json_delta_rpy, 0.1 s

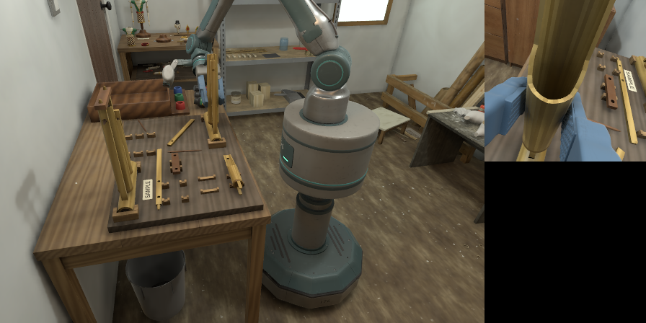R 448 -21 922, -3 86 -51, 100 4 1, 36. Base. Camera 515 975 1356, -15 -81 -56, -98 18 2

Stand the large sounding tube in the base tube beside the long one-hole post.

{"arm": {"position": {"x": -0.1, "y": 0.0, "z": -2.6}, "grip": 0.31}}
